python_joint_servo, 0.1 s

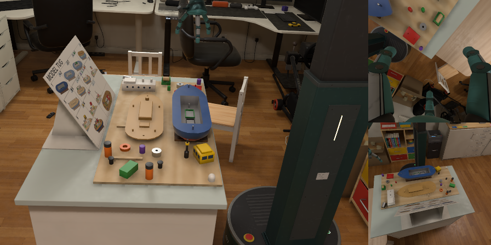R joints -44 70 17 30 -115 50, 433 415 242, 0 0 -100, 100 0 0, 148, tips 0 -84 153, 73 42 153, -73 42 153. Torso joints 748. Base. Camera -1143 710 716, 85 -15 -51, -14 -99 6
arm.servo_j([-0.773, 1.228, 0.294, 0.517, -2.006, 0.877])
arm.gripper.move(0.148)
arm.move_thumb(0.000, -0.084, 0.153)
arm.move_index(0.073, 0.042, 0.153)
arm.move_middle(-0.073, 0.042, 0.153)
torso.move(0.748)
base.move(0.000, 0.000, 0.000)

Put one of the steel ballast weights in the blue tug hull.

arm.servo_j([-0.770, 1.253, 0.236, 0.510, -1.977, 0.857])
base.move(-0.052, -0.001, 0.044)
